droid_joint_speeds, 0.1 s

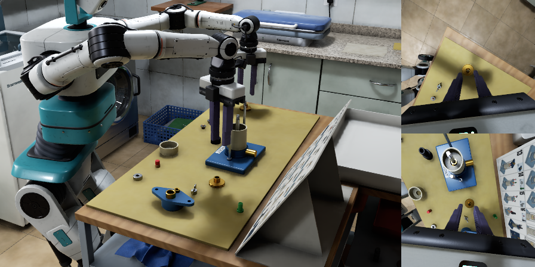R joints 122 30 -122 82 -61 81 -8, 524 -198 144, 0 0 -100, 76 -65 0, 34. L joints 99 46 -99 67 -83 90 -49, 566 362 80, 0 0 -100, 94 34 0, 35. Torso joints 320. Base. Camera 635 -1383 713, -13 90 -42, 99 14 1

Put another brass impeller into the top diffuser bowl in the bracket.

[-0.19, 0.20, -0.18, 0.26, -0.23, -0.36, 0.39, 0.73, 0.00, 0.01, 0.00, 0.02, 0.00, 0.00, 0.01, 0.73, 0.000, 0.000, 0.000, 0.00]
